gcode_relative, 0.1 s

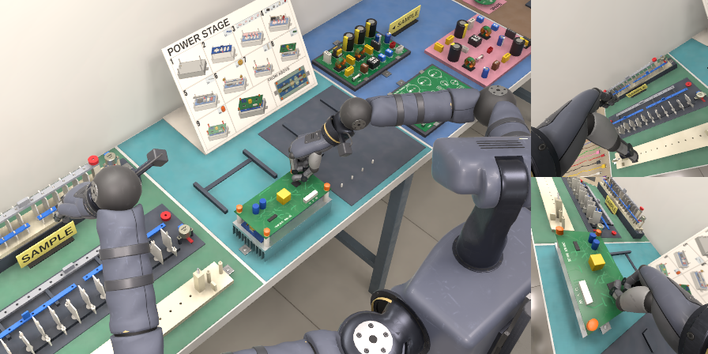R 553 -104 80, -8 11 -99, 74 67 1, 0, tips 35 65 102, 21 42 64, 6 40 63, -10 37 59, -22 37 55. L 539 420 354, 0 0 -100, -99 -17 0, 96, tips 15 12 123, 21 -106 124, 4 -106 125, -13 -107 122, -28 -104 102. Base. Camera -208 688 1333, 49 -44 -75, -65 -76 1

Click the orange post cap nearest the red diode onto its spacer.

T1 G91 G1 X-0.1 Y0.0 Z-3.3
